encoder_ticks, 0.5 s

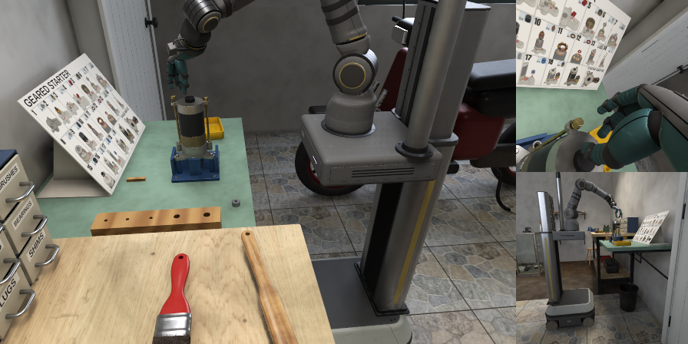R joints 28 17 46 100 -54 65 94, 512 2 1068, 0 0 -100, 57 -82 0, 28, tips 13 26 104, 20 80 106, 5 53 105. Torso joints 578. Base. Camera 406 919 1379, -8 -84 -53, -100 10 0
2361,2246,2571,3189,1436,2790,3117,28,13,26,104,20,80,106,5,53,105,578,0,0,2048

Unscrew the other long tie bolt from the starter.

2348,2271,2564,3162,1422,2799,3116,19,13,26,105,20,60,105,5,54,106,578,0,0,2048
